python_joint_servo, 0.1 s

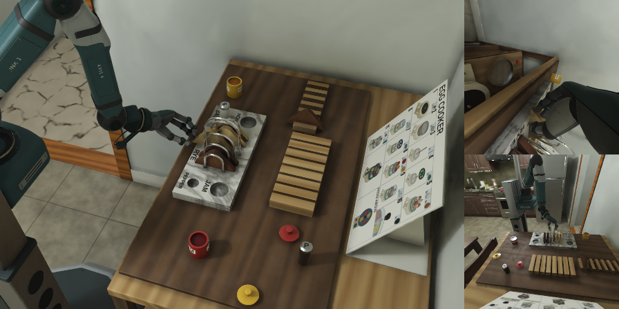R joints 47 40 138 -59 -72, 373 -372 63, 0 -83 -55, 100 5 -8, 20, tips 15 29 125, 21 65 126, 4 65 126. Torso joints 715. Base. Camera -528 -807 1066, 64 22 -73, 32 -95 0
arm.servo_j([0.815, 0.702, 2.414, -1.037, -1.256])
arm.gripper.move(0.020)
arm.move_thumb(0.015, 0.029, 0.125)
arm.move_index(0.021, 0.065, 0.126)
arm.move_middle(0.004, 0.065, 0.126)
torso.move(0.715)
base.move(0.000, 0.000, 0.000)

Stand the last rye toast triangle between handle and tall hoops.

arm.servo_j([0.837, 0.707, 2.380, -1.002, -1.279])
arm.gripper.move(0.021)
arm.move_thumb(0.014, 0.029, 0.125)
arm.move_index(0.021, 0.064, 0.126)
